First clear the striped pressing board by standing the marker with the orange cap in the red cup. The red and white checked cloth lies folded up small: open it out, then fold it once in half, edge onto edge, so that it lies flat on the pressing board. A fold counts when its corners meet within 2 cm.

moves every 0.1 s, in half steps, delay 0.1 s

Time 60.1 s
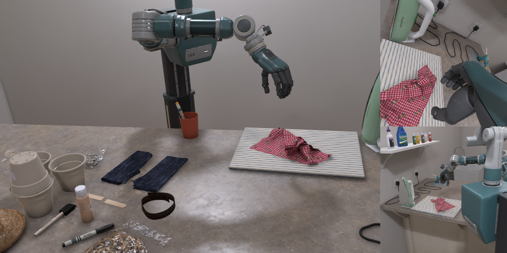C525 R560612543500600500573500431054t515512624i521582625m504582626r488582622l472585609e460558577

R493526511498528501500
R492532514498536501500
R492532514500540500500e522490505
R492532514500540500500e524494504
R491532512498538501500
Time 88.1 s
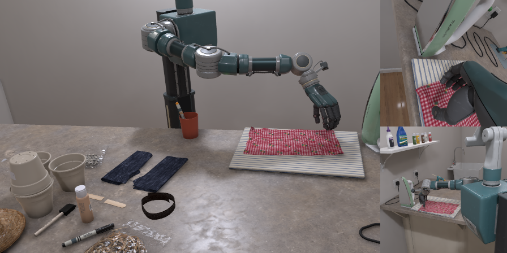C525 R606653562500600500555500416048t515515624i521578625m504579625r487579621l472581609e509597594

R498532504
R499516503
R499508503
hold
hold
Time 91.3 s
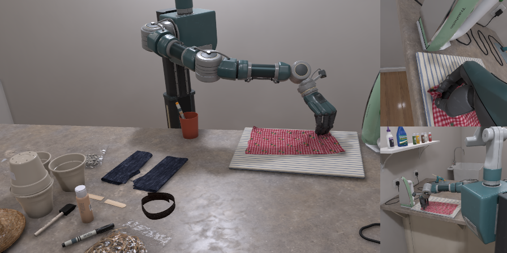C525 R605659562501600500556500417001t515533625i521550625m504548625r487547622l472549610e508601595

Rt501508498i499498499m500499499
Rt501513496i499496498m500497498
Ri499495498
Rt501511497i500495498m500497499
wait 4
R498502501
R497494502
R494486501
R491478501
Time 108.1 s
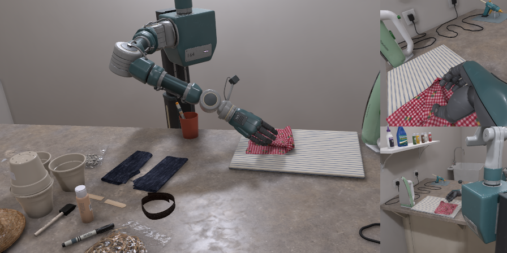C525 R553645545567566534546499411033t515522624i521570626m504571625r487571622l472574609e439577574

R501456509483488522500t500504500i500495500m500496500r500496500l500495500
R501464509483488522500t500504500
R500474507487492517500t500501500m500501500
R498484504491496512500t500508498i500495498m500498499
R499486503492496510500t500502500i501500500m500499500
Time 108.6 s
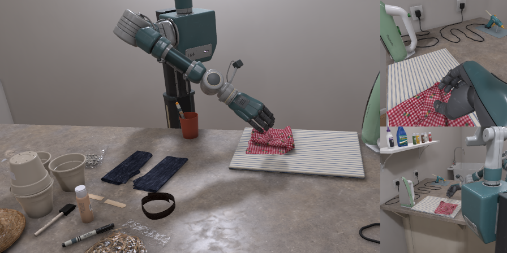C525 R553636546553579530553497415023t515527624i521564626m504566625r487565622l472567610e450554578

R501488506492496510500t500506499i500497499e517476508
R503488510492496510500t501511497i500494499m500497500e496500500
R501486509493494511500t500498500i500502500m500500501e481516495
R502474511488490519500i500504501m500501500e482512497
R504464514481486526500t499493502m500501500e488504500
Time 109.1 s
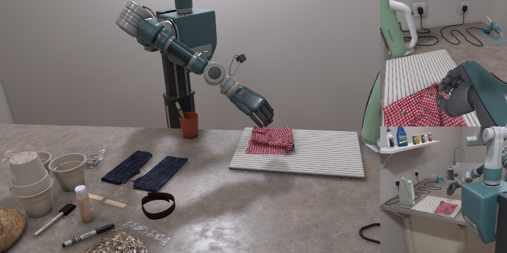C525 R552633546546585527556496417010t516537622i521559624m504563625r487565622l472567610e450552579

R504458514478484530500e497496502
R503458512478486530500e504492502
R503458512478486530500e507496500
R503460512478486530500e509500499
R503460512478486530500e515494502
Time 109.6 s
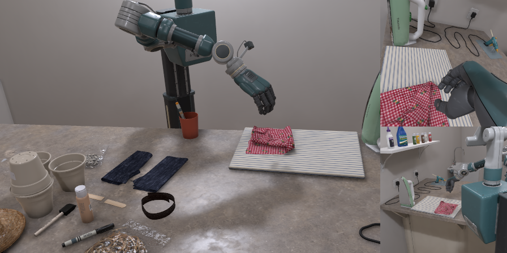C525 R552623548519597513567497426019t515530624i521564625m504564625r487565622l472567610e450550579

R502464511479486527500
R503472510484490519500
R502482508491494512500
R500490504497496507500
hold
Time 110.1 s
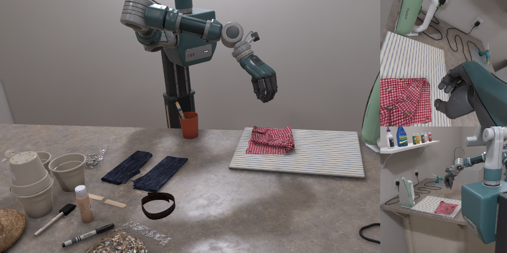C525 R551617549501600500573500432019t515530624i521564625m504564625r487565622l472567610e454547581

hold
hold
R504508507498496501500t500496500i500504500m500503500r500503500l500503500
R507518515498488501500t500495500i500505500m500505500r500505500l500505500
R510534524500476500500r500504500
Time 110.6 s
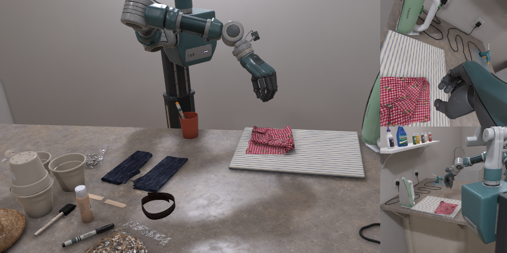C525 R551617549499600500575500434023t515528624i521566625m504566625r487567622l472568610e454547581

R513546529501466497500
R516556535499462498500
R517556536500460500500
R518556538500460500500
R516552535500462500500
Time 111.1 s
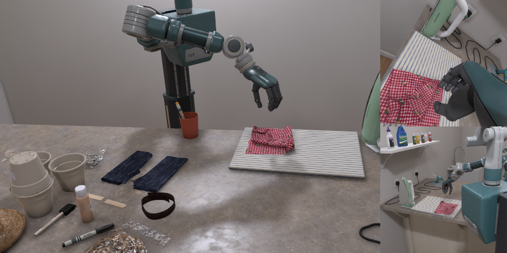C525 R555628556500600499590500457029t515525624i521569625m504569625r487570622l472572609e454555578

R512540528499470498500
R507526519499480498500
hold
R500504504
hold
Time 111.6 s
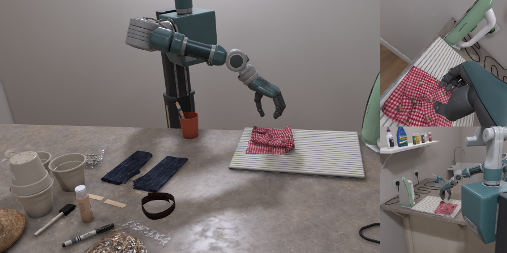C525 R557638561500600499598499479029t515525624i521569625m504569625r487570622l472572609e455563575

hold
R500502504497498502500t500501500i500498500m500498500r500498500l500498500e508492502
R500506507490498503500t501505500m500499500e509486504
R500512507479496504500t500501500i500499500m500499500
R496520509471494506500
R496522509466492506500
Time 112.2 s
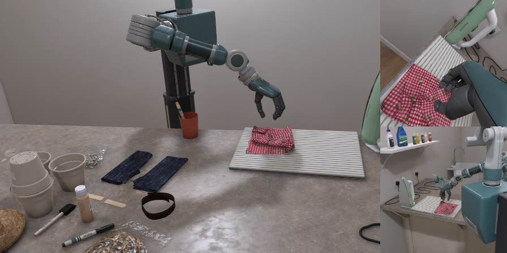C525 R557640561498599489598499481025t515527624i521567625m504568625r487568622l472570610e458559576

R496524512465492507500
R496526512462492507500
R496528509464492506500
R497526507468492505500
R499524505475494506500
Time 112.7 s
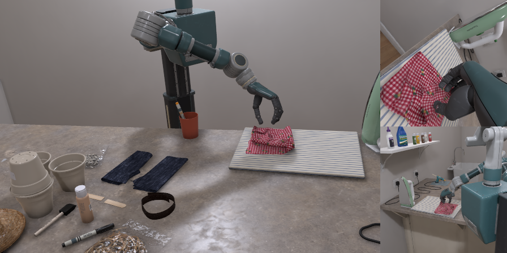C525 R556645562495592462599500487027t515526624i521567625m504568625r487568622l472570610e462560576

R499524505485496502500
R499526503494498501500
R498526501
R500524500498500501500
R499518503e494528494
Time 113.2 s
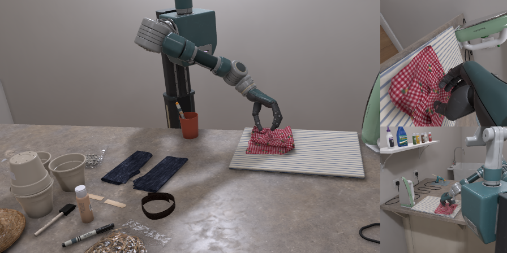C525 R555652561494587451599501490027t515526624i521567625m504568625r487568622l472570610e464567575

R499510503e491532494
R498504501e491518496
hold
R502500503
hold
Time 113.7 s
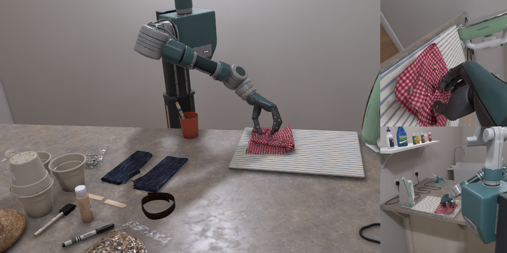C525 R555655561494587451599501489027t515526624i521567625m504568625r487568622l472570610e463571574

hold
hold
R499504503
R501508502499500498500
R501512502
R501510502
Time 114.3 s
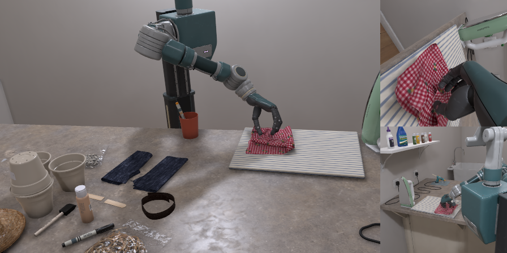C525 R555656561495587451599500490027t515526624i521567625m504568625r487568622l472570610e463572574

R501506502
hold
hold
R500498504
Rt500502500i500497500m500497500r500497500l501497500
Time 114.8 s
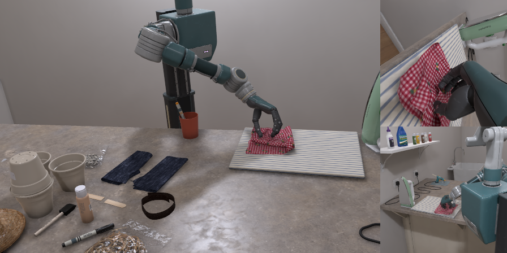C525 R555657561495587451599500489027t515526624i521567625m504568625r487568622l472570610e463573574

Rt500504500i500495500m500495500r500495500l501494500
Rt500504500i500495500m500495500r500495500
Rt500504500i500495500m500495500r500495500l500494500
Rt500504500i500495500m500495500r500495500l500494500
Rt500504500i500495500m500495500r500495500l500494500
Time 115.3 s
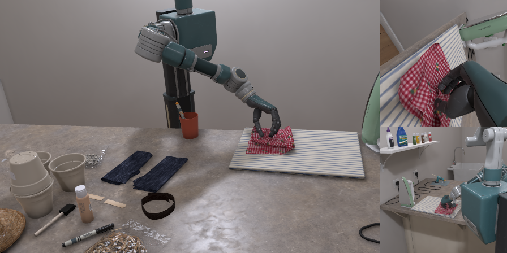C525 R555657561495587451599500489014t515532624i521560626m504560625r487560622l473561610e463573574

Rt500504500i500494500m500495500r500495500l500494500
Rt500504500i500494500m500495500r500495500l500494500
Rt500504500i500494500m500495500r500495500l500494500
Rt500504500i500494499m500495500r500495500l500494500
Rt500504500i500494499m500495500r500494500
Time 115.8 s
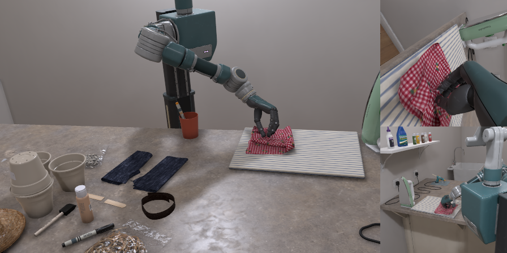C525 R555657561495587451599500489001t515537624i521552626m504553625r487553622l472552610e463573574

Rt500505500i500495499m500495500r500494500
Rt500506500m500496500
Rt500507500
Rt501507498m500498499
Rt502513495i499493497m501497498
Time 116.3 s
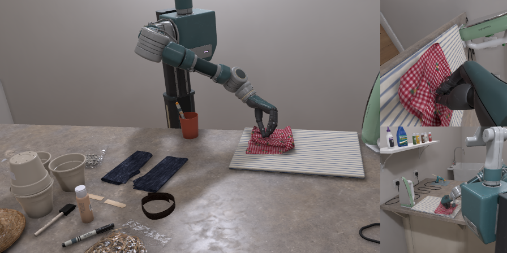C525 R555657561495587451599500489000t514538626i521550625m504547626r487547622l472549610e463573574

Rt502517493i499490496m501496498
Rt502518493
Rt502518494
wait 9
R501498502500502500500
R499494498506506499500
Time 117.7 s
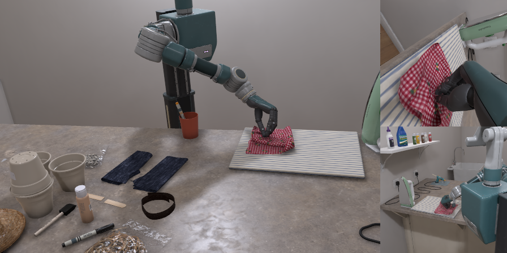C525 R555657561495587451599500489000t514539625i522548625m504545625r487547622l472549610e463573574

R498488497512510497500
R495480491520514495500
R494474490525518494500
R494474487529520494500
R495476489527518495500
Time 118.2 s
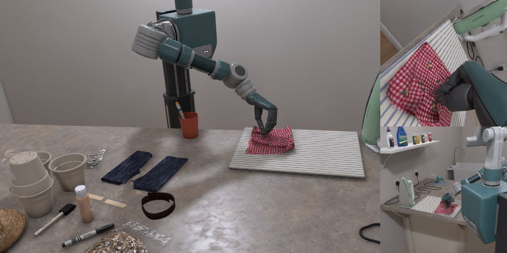C525 R554653559493594465598499478000t514539625i522548625m504546625r487547622l472549610e460570574

R498480492520514495500
R498486497512510497500
R498492501506506499500
hold
hold
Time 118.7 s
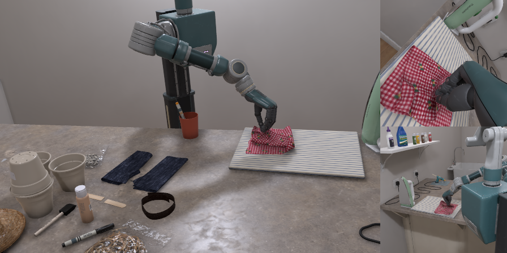C525 R553650558493598479595500469000t514539625i522548625m504546625r487547622l472549610e458567575

hold
hold
hold
R499502503
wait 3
R500498500503502498500
R498496497509506495500
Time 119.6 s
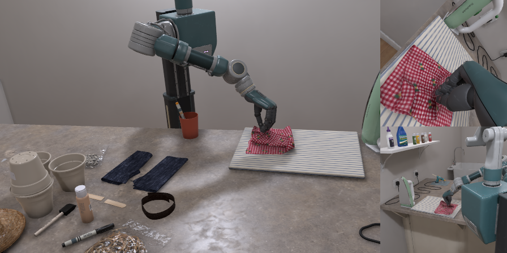C525 R553650558494598480595500468000t514539625i522548625m504546625r487547622l472549610e458567574

R491492489516512492500
R488488484523516488500
R486486481527518486500
R484488482528520485500
R483490480528522485500
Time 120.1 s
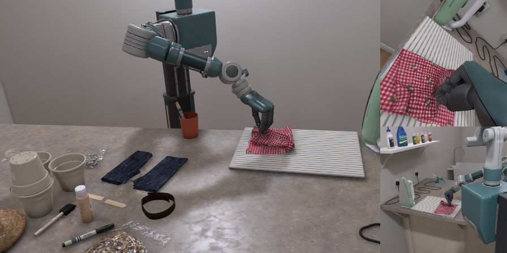C525 R550648554501600498590498457000t514539625i522548625m504546625r487547622l472549610e452569574

R483490480530522484500
R483492480528520485500
R483496480527520483500
R481502481526520482500
R479506480525522480500e466534502
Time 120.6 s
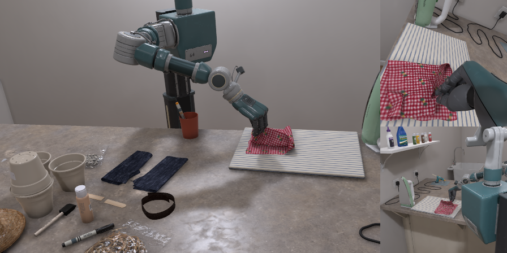C525 R547646549517596521581499441000t514539625i522548625m504546625r487547622l472549610e444574574

R477510481524522478500e461534505
R478510483521522478500e464534506
R478512483521522478500
R478512483523522477500
R478516483523520477500
